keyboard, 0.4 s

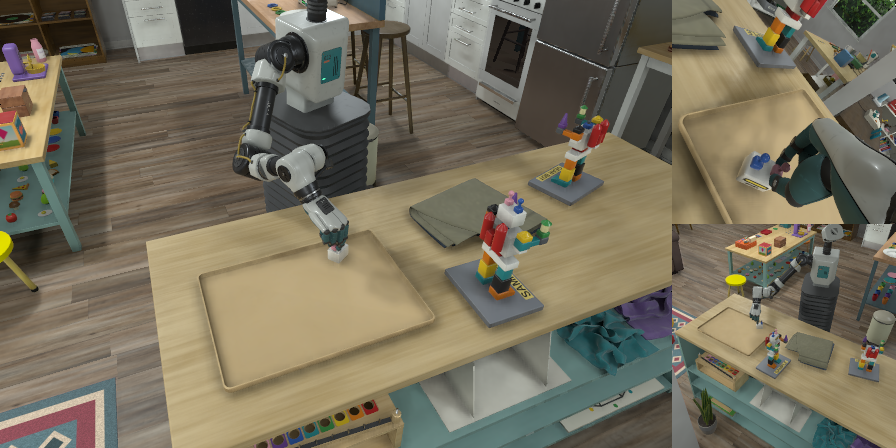R -8 776 903, 3 100 -5, 77 -5 -64, 3, tips 17 33 124, 17 57 126, 6 45 63, -11 43 56, -22 42 51. Base. Camera 833, 0 62 79, 100 1 0

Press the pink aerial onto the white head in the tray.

> f1 x3 thumb 0 -8 3 index -2 7 2
